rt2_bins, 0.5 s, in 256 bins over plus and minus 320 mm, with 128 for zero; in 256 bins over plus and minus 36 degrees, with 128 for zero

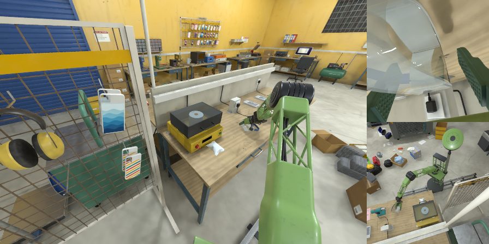R 1150 -42 42, 61 24 -75, -37 93 0, 79. Base. Head 18 34. Camera 24 222 741, 78 26 -56, 31 -95 0

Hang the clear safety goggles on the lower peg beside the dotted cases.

0 128 128 128 128 128 128 227 128 128 128 128 128
